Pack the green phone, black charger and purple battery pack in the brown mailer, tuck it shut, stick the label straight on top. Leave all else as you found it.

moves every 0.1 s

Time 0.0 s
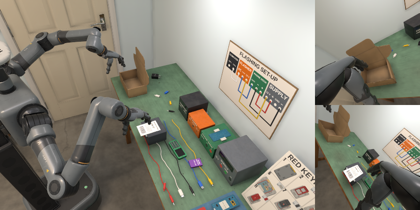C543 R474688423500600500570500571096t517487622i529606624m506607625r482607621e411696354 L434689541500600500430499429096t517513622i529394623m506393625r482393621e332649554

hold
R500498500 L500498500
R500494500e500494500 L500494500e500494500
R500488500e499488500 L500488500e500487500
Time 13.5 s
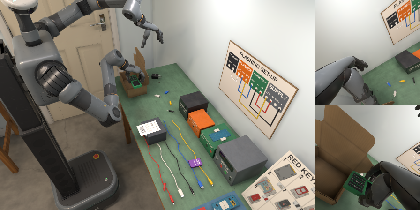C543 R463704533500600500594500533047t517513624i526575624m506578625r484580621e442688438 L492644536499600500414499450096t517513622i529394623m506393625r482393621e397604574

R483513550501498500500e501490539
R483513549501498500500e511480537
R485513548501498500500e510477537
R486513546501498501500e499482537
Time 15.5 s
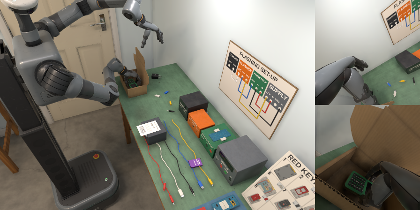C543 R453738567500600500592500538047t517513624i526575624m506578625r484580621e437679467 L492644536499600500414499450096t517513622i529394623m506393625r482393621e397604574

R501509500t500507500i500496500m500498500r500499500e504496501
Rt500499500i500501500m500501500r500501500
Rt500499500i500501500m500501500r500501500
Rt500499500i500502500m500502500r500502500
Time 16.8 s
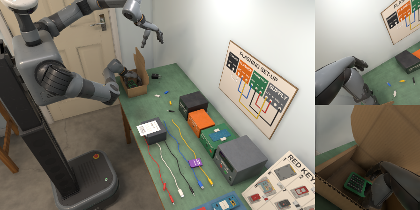C543 R453739567500600500592500538064t517506624i527586625m506586625r484587621e438678467 L492644536499600500414499450096t517513622i529394623m506393625r482393621e397604574

R497453499
R496450496t500498500i500503500m500503500r500503500e512492498
R499456484t500492500i501508500m500509500r499508500e515496489
R504466471t500491500i501509500m500509500r499509500e516502478
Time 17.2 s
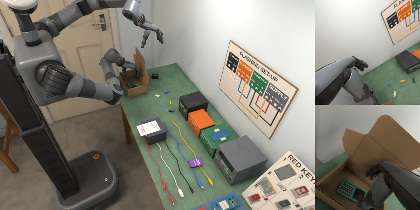C543 R452719565500600501592499539066t517505624i527588625m506588625r484588621e444676464 L492644536499600500414499450096t517513622i529394623m506393625r482393621e397604574

R513480460499501500500e516506466
R519491452499502500500e516508458
R521497449e514508453
R522498449499501501500e511506451
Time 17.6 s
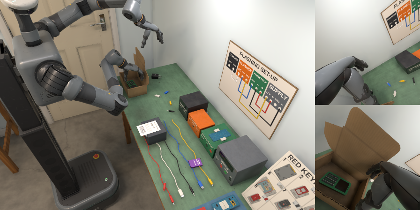C543 R460711545500600501593499537082t517497624i528596625m506596625r483596621e451679447 L492644536499600500414499450096t517513622i529394623m506393625r482393621e397605574

R522497449499502501500e508503451
R521497450e506500451
R521497450499501500500e503497450
R522497450500501500500e501495450
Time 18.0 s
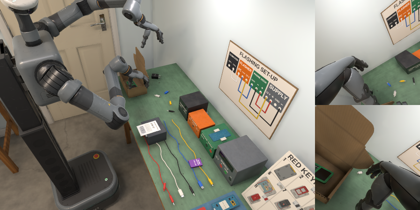C543 R469709523500600501594500535083t517497624i528596625m506596625r483596621e453679425 L492644536499600500414499450096t517513622i529394623m506393625r482393621e397604574

R522497449500502500500e498492449
R521497449e496489450
R521497450499502500500e493485451
R521497451e491482452
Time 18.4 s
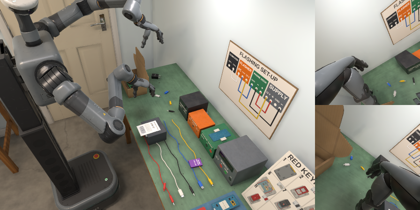C543 R479708501500600501594500533083t517497624i528596625m506596625r483596621e451674403 L492644536499600500414499450096t517513622i529394623m506393625r482393621e397604574

R523498451e489478453
R524499451500502500500e487476456
R526500452e486473460
R528501454e486471464
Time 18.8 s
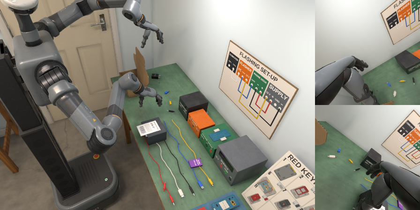C543 R489708480500600501595500531083t517497624i528596625m506596625r483596621e446664383 L492644536499600500414499450096t517513622i529394623m506393625r482393621e397604574

R530503455499502500500e487472470
R531505456e488473475
R532506457e489475480
R533506457500502499500e490476483
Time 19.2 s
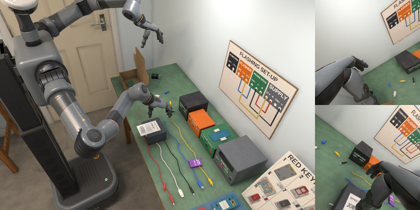C543 R501709463499600500596501530083t517497624i528596625m506596625r483596621e441652371 L492644536499600500414499450096t517513622i529394623m506393625r482393621e397604574

R533506457
R533506457500502500500
R533506458
R534506458500502500500
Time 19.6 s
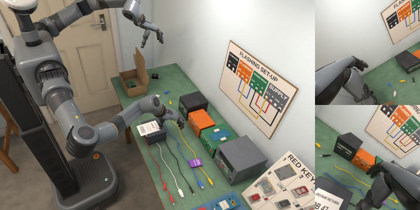C543 R517712442499600500596500527083t517497624i528596625m506596625r483596621e438643367 L492644536499600500414499450096t517513622i529394623m506393625r482393621e397604574

R533506457
R533506457
R533506457500502499500
R533506458
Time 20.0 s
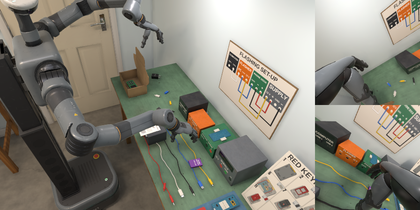C543 R530715426499600501597501526083t517497624i528596625m506596625r483596621e439640367 L492644536499600500414499450096t517513622i529394623m506393625r482393621e397604574

R532506458
R531505460500502500500
R526505466
R520504475
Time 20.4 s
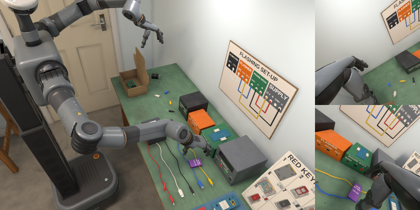C543 R546718407499600501597500523083t517497624i528596625m506596625r483596621e442642370 L492644536499600500414499450096t517513622i529394623m506393625r482393621e397604574

R511502486
hold
hold
hold
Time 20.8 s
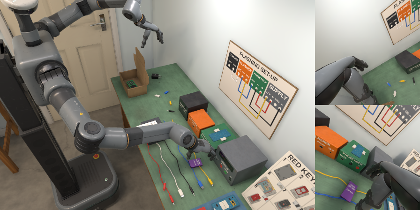C543 R548718403500600501597500523083t517497624i528596625m506596625r483596621e444643371 L492644536499600500414499450096t517513622i529394623m506393625r482393621e397604574

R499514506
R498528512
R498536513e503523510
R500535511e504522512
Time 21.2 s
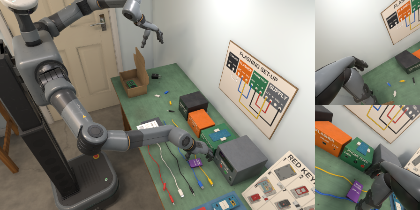C543 R548728407500600501597500523083t517497624i528596625m506596625r483596621e444650374 L492644536499600500414499450096t517513622i529394623m506393625r482393621e397604574

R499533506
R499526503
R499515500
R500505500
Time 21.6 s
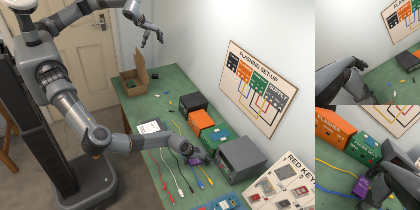C543 R547739409499600501597500523083t517497624i528596625m506596625r483596621e445657378 L492644536499600500414499450096t517513622i529394623m506393625r482393621e397604574

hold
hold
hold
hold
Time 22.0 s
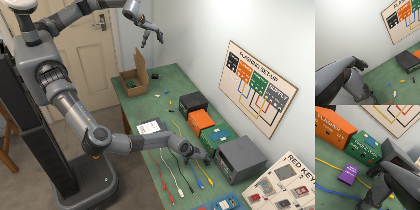C543 R548740409500600501597500523083t517497624i528596625m506596625r483596621e445657378 L492644536499600500414499450096t517513622i529394623m506393625r482393621e397604574

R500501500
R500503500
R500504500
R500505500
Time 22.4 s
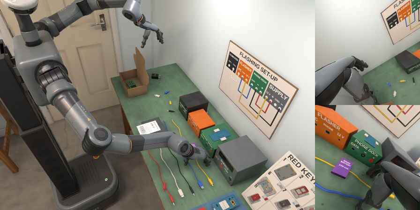C543 R548741409500600501597500523083t517497624i528596625m506596625r483596621e445658378 L492644536499600500414499450096t517513622i529394623m506393625r482393621e397604574

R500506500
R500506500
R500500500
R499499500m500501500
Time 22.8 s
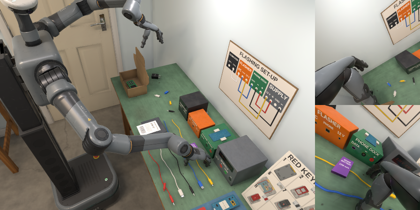C543 R548742409500600501597500523082t517497624i528596625m506596625r483596621e445659379 L492644536500600500414499450096t517513622i529394623m506393625r482393621e397604574

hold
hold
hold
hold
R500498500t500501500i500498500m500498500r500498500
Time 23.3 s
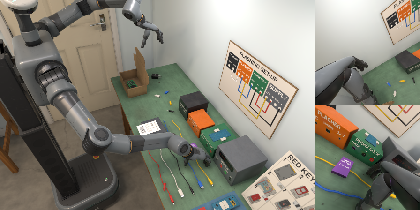C543 R548742409500600501597500523083t517497624i528596625m506596625r483596621e445659379 L492644536499600500414499450096t517513622i529394623m506393625r482393621e397604574

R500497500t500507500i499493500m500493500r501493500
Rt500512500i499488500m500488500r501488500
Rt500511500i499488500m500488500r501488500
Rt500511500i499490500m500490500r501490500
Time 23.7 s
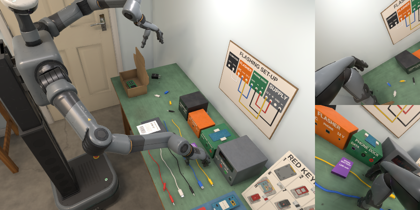C543 R548741409500600501597500523059t517508624i527583625m506584625r484584621e445658378 L492644536499600500414499450096t517513622i529394623m506393625r482393621e397604574

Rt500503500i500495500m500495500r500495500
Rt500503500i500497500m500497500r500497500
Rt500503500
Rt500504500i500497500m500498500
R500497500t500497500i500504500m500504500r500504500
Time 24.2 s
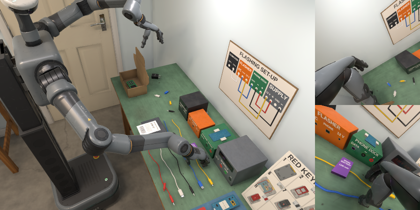C543 R548741409500600501597500523049t517514624i526579625m506579625r484580621e445658378 L492644536499600500414499450096t517513622i529394623m506393625r482393621e397604574

R500485500t500490500i501511500m500510500r499510500
R499471501t500485500i502516500m500516500r499515500
R499463508500498500500t500487500i501513500m500513500r499512500
R499462517499494500500
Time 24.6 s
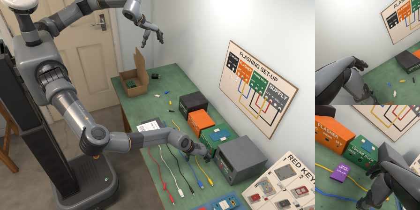C543 R548731410500600500597500524077t517501624i528593625m506593625r483593621e445652375 L492644536499600500414499450096t517513622i529394623m506393625r482393621e397604574

R500467530499489500500
R500476538500486500500r500501500
R499485535500487501500
R500489527500490501500
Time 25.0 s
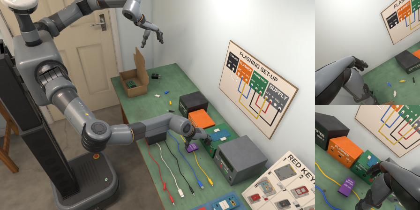C543 R547720424500600500591500541082t517497624i528596625m506596625r483596621e448648376 L492644536499600500414499450096t517513622i529394623m506393625r482393621e397604574

R500494514500495500500
R499497505
hold
hold
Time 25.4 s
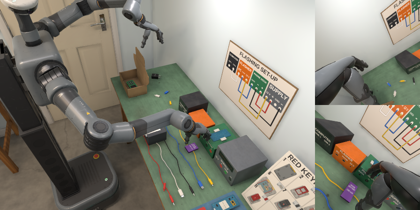C543 R547718428500600499589500545082t517497624i528596625m506596625r483596621e449647377 L492644536499600500414499450096t517513622i529394623m506393625r482393621e397604574

R499487499500505500500t500502500i500498500m500498500r500498500
R498472500500511500500t500507500i499493500m500492500r501492500
R496461500500516500500t500503500i500501500m500500499r500495500
R495457500500518500500t500507501i500497501m500498500r500495500
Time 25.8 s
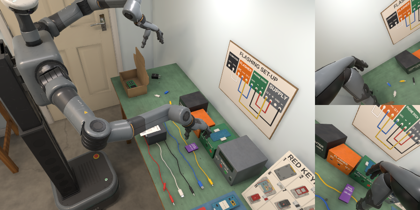C543 R546708428500600500595500532073t517502624i528592625m506591625r484590621e447643374 L492644536499600500414499450096t517513622i529394623m506393625r482393621e397604574

R495454500500518500500t500500499i500499500m500498500e498478494
R496454500500518500500t500502499i499494499m500495500r500496500e500476496
R496454500500518500500t500501499i500499499m500495500
R495455500500518500500t500504500i500497500m500496500
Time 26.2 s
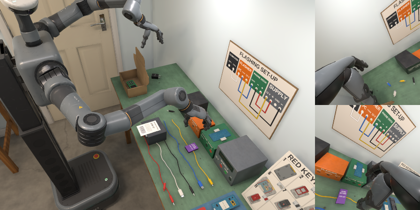C543 R545688428500600499600500505068t517504623i527589625m506589624r484587621e447634372 L492644536499600500414499450096t517513622i529394623m506393625r482393621e397605574

R495454500500518500500t500508500i500497500m500498500
R494455500500518501500t500517500i499491500m500496500
R490461501500518501500t500501500i500499500m500499500
R487472502500518500500t500496500i500501500
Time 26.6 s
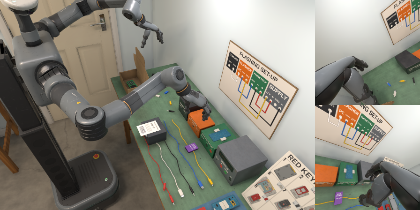C543 R542670428500600500597500477052t517516624i527583625m506585625r484586621e448628373 L492644536499600500414499450096t517513622i529394623m506393625r482393621e397605574

R489498502500519500500m500501500
R493525501500518501500
R497542502500518501500t500498500
R501546502500518500500
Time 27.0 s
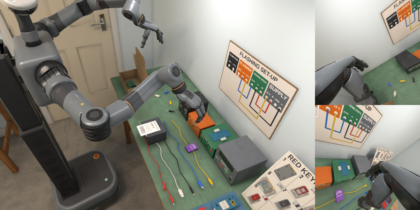C543 R538676428500600500587500451061t517508624i527586625m506586625r484586621e451634376 L492644536499600500414499450096t517513622i529394623m506393625r482393621e397605574

R502547503500518500500
R502546503500518500500e510528518
R501545503500518500500e510526520
R501546502500518500500e508527521
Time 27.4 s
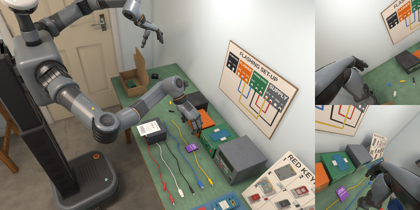C543 R539694429500600500573500431062t517508624i527586625m506586625r484586621e456646383 L492644536499600500414499450096t517513622i529394623m506393625r482393621e397604574

R502545502500518500500e507527523
R502543502500517500500e506524523
R501536502500515499500
R500526501499511499500
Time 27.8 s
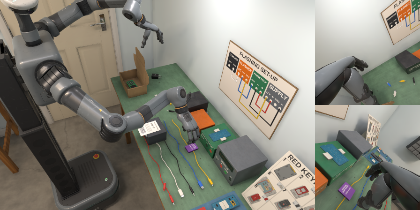C543 R540713430499600500552500415062t517508624i527586625m506586625r484586621e458657393 L492644536499600500414499450096t517513622i529394623m506393625r482393621e397604574

R500514501499506500500
R500504501
hold
hold
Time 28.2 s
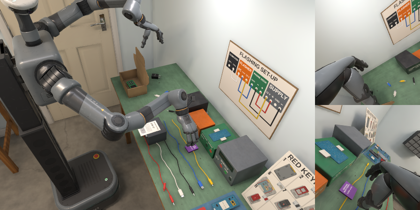C543 R540718430500600499545499411062t517508624i527586625m506586625r484586621e459659396 L492644536499600500414499450096t517513622i529394623m506393625r482393621e397604574

R507513502500501500500
R514526504
R515534505500502500500
R513535504
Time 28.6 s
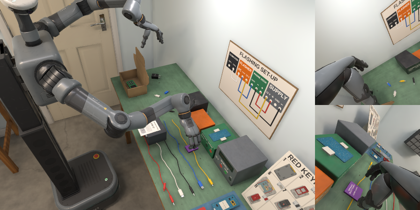C543 R544728432499600499543500410062t517508624i527586625m506586625r484586621e460663403 L492644536499600500414499450096t517513622i529394623m506393625r482393621e397604574

R507533503
R502527501
R500515500
R500505500
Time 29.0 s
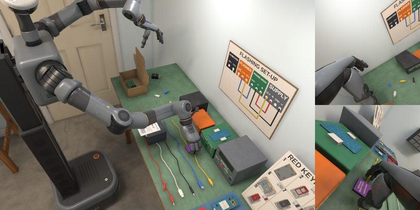C543 R546739432500600499543500410062t517508624i527586625m506586625r484586621e460667410 L492644536499600500414499450096t517513622i529394623m506393625r482393621e397604574

hold
hold
hold
R500501499
R500504500
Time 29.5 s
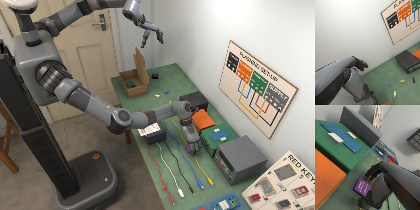C543 R546739432500600499543499410062t517508624i527586625m506586625r484586621e460667410 L492644536499600500414499450096t517513622i529394623m506393625r482393621e397604574

R500505500
R500505500
R500506501
R499506501
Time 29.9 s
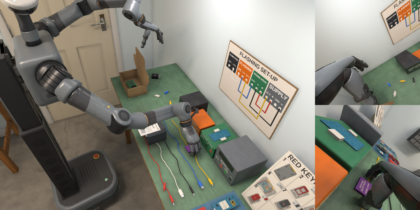C543 R546742432500600499543499410062t517508624i527586625m506586625r484586621e460668412 L492644536499600500414499450096t517513622i529394623m506393625r482393621e397604574

R499505500
R500500500
hold
hold
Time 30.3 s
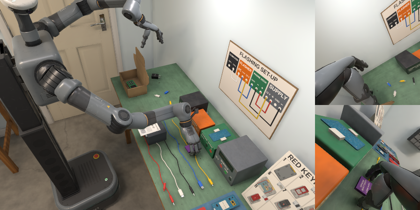C543 R546742433500600500543500410062t517507624i527586625m506586625r484586621e460668412 L492644536499600500414499450096t517513622i529394623m506393625r482393621e397604574

hold
hold
hold
R499500500t500504500i500497500m500497500r500497500
Rt500509500i499491500m500491500r501491500
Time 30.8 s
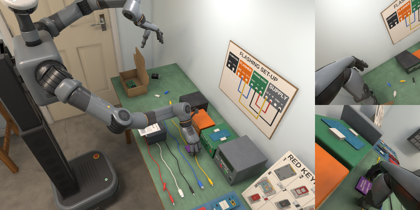C543 R546742433500600499543500410060t517508624i527585625m506584625r484585621e460668412 L492644536499600500414499450096t517513622i529394623m506393625r482393621e397604574

Rt500512500i499488500m500488500r501488500
R500499499t500512500i499488500m500488500r501488500
Rt500510500i500495500m500495500r500495500
R500500500t500499500i499494500m500498500r500495500
Rt500504499i500496499r500499500
